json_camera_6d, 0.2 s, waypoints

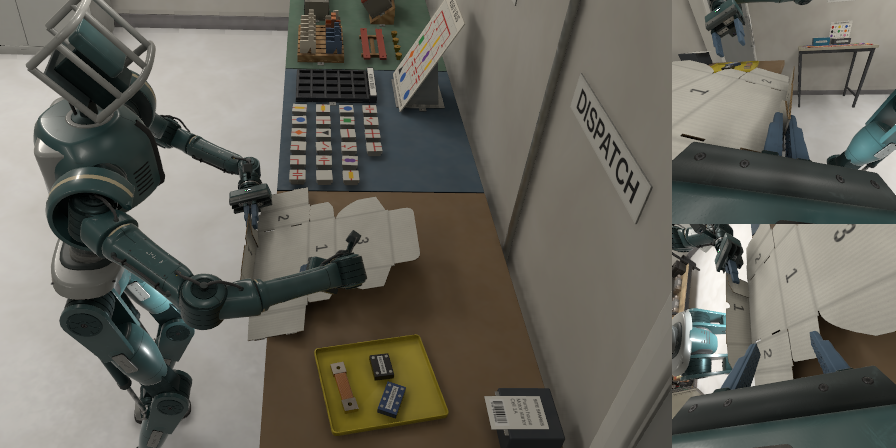R -38 118 1561, -32 11 94, 92 25 29, 70. L -227 2 1802, 11 76 -64, -97 23 10, 6. Base. Camera 2125, 3 -75 -66
{"right": {"position": [-0.038, 0.118, 1.561], "rotation": [0.210, -0.961, 0.179, 0.924, 0.255, 0.286], "gripper": 0.070}, "left": {"position": [-0.227, 0.002, 1.802], "rotation": [-0.222, -0.610, -0.760, -0.969, 0.227, 0.101], "gripper": 0.006}, "base": [0.000, 0.000, 0.000]}

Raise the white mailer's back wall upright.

{"right": {"position": [-0.016, 0.119, 1.552], "rotation": [0.462, -0.883, 0.087, 0.853, 0.469, 0.229], "gripper": 0.070}, "left": {"position": [-0.229, 0.006, 1.805], "rotation": [-0.282, -0.593, -0.755, -0.952, 0.271, 0.143], "gripper": 0.000}, "base": [0.000, 0.000, 0.000]}
